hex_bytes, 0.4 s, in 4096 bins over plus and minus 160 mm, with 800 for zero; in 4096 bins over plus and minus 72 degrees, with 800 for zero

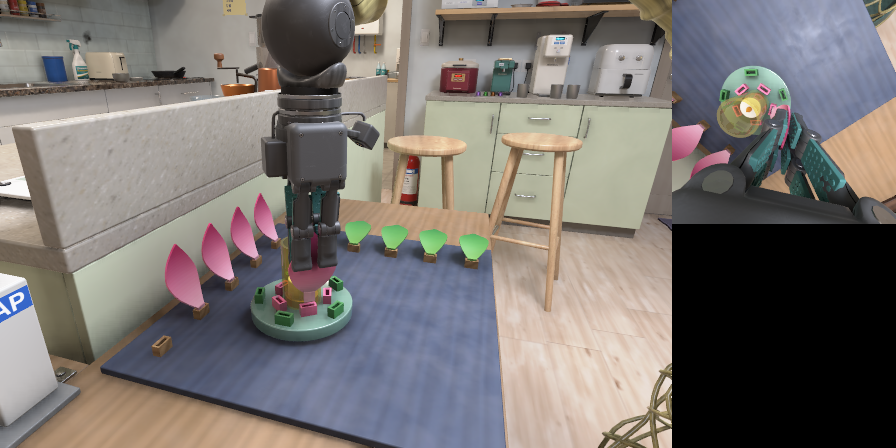R -25 201 427, 0 100 0, 31 0 -95, 5. Base. Camera 331, 0 37 93, 100 -1 0

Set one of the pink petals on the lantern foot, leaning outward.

7E67ED84B80D7FD80EF5E800800800
